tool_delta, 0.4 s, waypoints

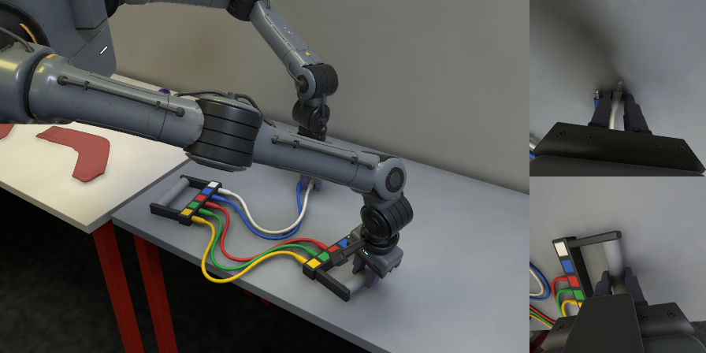R 175 766 786, -6 95 29, 62 27 -74, 27. L 91 775 1125, 3 100 7, 95 0 -32, 25. Base. Camera 1589, -2 55 83, 100 4 0

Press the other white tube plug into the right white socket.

R500500500500500500473 L500500500500500500475 B500500500
